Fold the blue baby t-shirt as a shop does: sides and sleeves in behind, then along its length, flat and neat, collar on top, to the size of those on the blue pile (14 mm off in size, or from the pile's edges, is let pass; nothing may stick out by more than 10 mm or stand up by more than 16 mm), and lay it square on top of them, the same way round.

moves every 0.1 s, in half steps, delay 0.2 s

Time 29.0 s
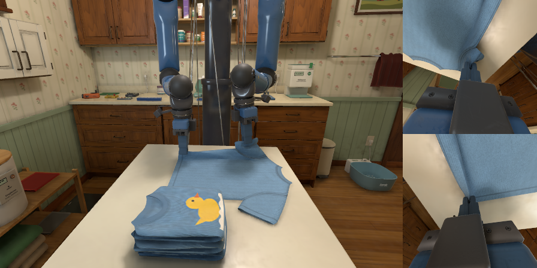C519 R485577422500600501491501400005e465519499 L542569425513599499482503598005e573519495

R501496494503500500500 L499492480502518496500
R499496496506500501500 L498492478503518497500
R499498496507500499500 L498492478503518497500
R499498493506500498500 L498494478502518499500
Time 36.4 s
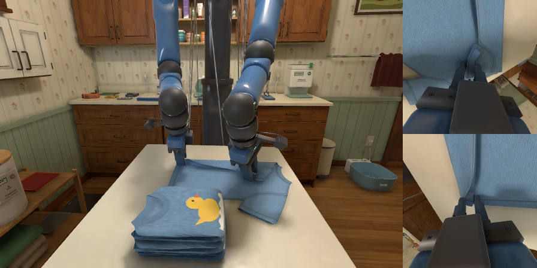C519 R484579410503593536492536407024e470511467 L537579386524592532555460574025e549496437

R499500486487500500500 L490500488486500508500
R499500486486500501500 L490500488488500510500
R499502483484500503500 L492502486488500510500
R499502483486500501500 L492502486485500510500
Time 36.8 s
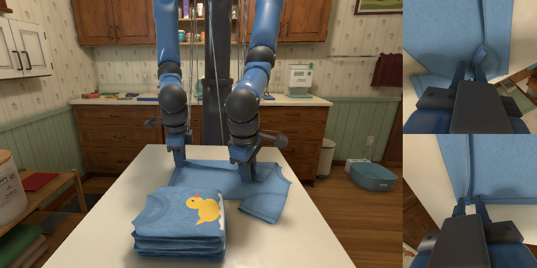C519 R483579407503596526492526404027e469512470 L535579383517596523557471577025e551500441

R499500483486500501500 L490502488485500510500
R497500484486500501500 L490500488488500510500
R499500486486500501500 L492500486488500510500
R499502486487500500500 L492500486488500507503
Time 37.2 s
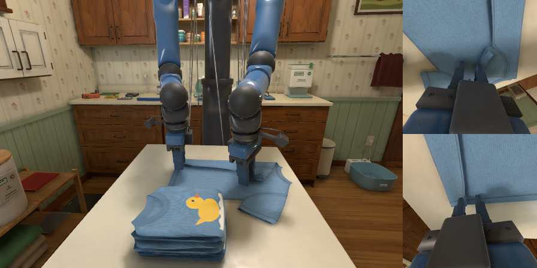C519 R483580403501599515492515402027e469513472 L533580380510599513559484579028e554504446

R499500486487500500500 L491500489488500507500
R500500487488500502500 L491500489489500509500
R500502490490500500500 L494500492492500506500
R499500493493500501500 L497500493494500505500
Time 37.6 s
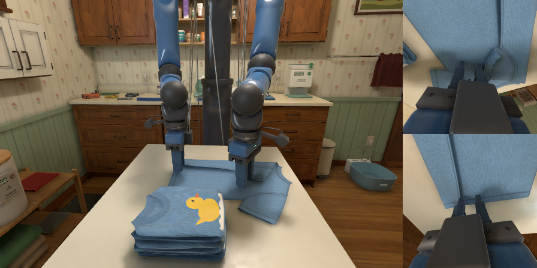C519 R483580400501600505491505400027e469514475 L531580378503600504560495580031e555506449

R499500496496500501500 L497500497
L499500498498500501500
hold
hold
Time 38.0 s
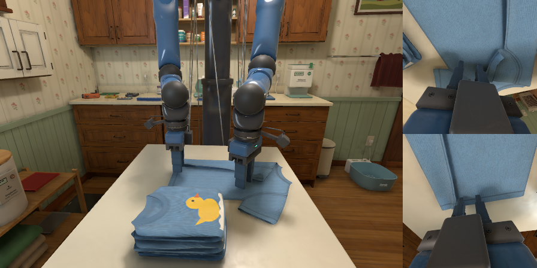C519 R483580398500600500491500400027e469515477 L530580376500600500560500580031e556507450

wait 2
R501488502500500500507 L501490504500496500505
R500478503500500500513 L502482506500494500510
R500476503 L502478506500494500500
R499478506 L503480507500494500500
